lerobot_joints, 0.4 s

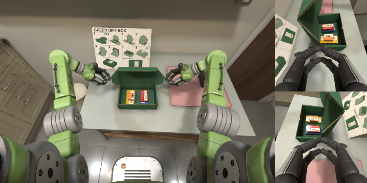R joints 19 0 86 8 85 -123 26, 561 -185 173, 11 67 -73, 99 -1 14, 0, tips 18 -7 146, 18 5 147, -18 5 146, -18 -8 146. L joints 19 1 73 26 92 -132 35, 563 184 172, 10 -67 -74, -99 1 -14, 0, tips 18 4 146, 18 -6 146, -18 -5 147, -18 5 147. Torso joints 732. Base. Head 0 57. Camera 103 0 765, 54 0 -84, 0 -100 0
{"right_j1.pos": 19.0, "right_j2.pos": -0.1, "right_j3.pos": 86.2, "right_j4.pos": 7.8, "right_j5.pos": 85.4, "right_j6.pos": -123.1, "right_j7.pos": 26.0, "right_grip.pos": 0, "right_thumb_x.pos": 18.3, "right_thumb_y.pos": -7.1, "right_thumb_z.pos": 146.5, "right_index_x.pos": 18.4, "right_index_y.pos": 5.4, "right_index_z.pos": 146.8, "right_middle_x.pos": -18.4, "right_middle_y.pos": 4.9, "right_middle_z.pos": 146.3, "right_ring_x.pos": -18.4, "right_ring_y.pos": -7.6, "right_ring_z.pos": 146.4, "left_j1.pos": 18.8, "left_j2.pos": 1.0, "left_j3.pos": 73.5, "left_j4.pos": 25.8, "left_j5.pos": 91.5, "left_j6.pos": -131.6, "left_j7.pos": 35.3, "left_grip.pos": 0, "left_thumb_x.pos": 18.0, "left_thumb_y.pos": 4.0, "left_thumb_z.pos": 146.3, "left_index_x.pos": 18.4, "left_index_y.pos": -6.4, "left_index_z.pos": 146.3, "left_middle_x.pos": -18.4, "left_middle_y.pos": -5.4, "left_middle_z.pos": 146.7, "left_ring_x.pos": -18.4, "left_ring_y.pos": 5.0, "left_ring_z.pos": 147.1, "t1.pos": 732.0, "forward.pos": 0.0, "left.pos": 0.0, "turn_left.pos": 0.0, "pan.pos": 0.1, "tilt.pos": 57.3}

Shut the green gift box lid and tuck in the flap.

{"right_j1.pos": 18.9, "right_j2.pos": 0.3, "right_j3.pos": 85.6, "right_j4.pos": 7.8, "right_j5.pos": 85.2, "right_j6.pos": -122.8, "right_j7.pos": 25.8, "right_grip.pos": 0, "right_thumb_x.pos": 18.3, "right_thumb_y.pos": -3.9, "right_thumb_z.pos": 144.6, "right_index_x.pos": 18.4, "right_index_y.pos": 1.3, "right_index_z.pos": 144.0, "right_middle_x.pos": -18.4, "right_middle_y.pos": 0.5, "right_middle_z.pos": 144.4, "right_ring_x.pos": -18.4, "right_ring_y.pos": -3.2, "right_ring_z.pos": 144.4, "left_j1.pos": 18.6, "left_j2.pos": 1.9, "left_j3.pos": 68.3, "left_j4.pos": 32.3, "left_j5.pos": 93.7, "left_j6.pos": -134.2, "left_j7.pos": 38.9, "left_grip.pos": 0, "left_thumb_x.pos": 18.0, "left_thumb_y.pos": -5.2, "left_thumb_z.pos": 141.3, "left_index_x.pos": 18.4, "left_index_y.pos": 6.8, "left_index_z.pos": 139.2, "left_middle_x.pos": -18.4, "left_middle_y.pos": 8.7, "left_middle_z.pos": 138.6, "left_ring_x.pos": -18.4, "left_ring_y.pos": -9.3, "left_ring_z.pos": 138.8, "t1.pos": 732.0, "forward.pos": 0.2, "left.pos": 0.0, "turn_left.pos": 0.0, "pan.pos": 0.1, "tilt.pos": 57.3}
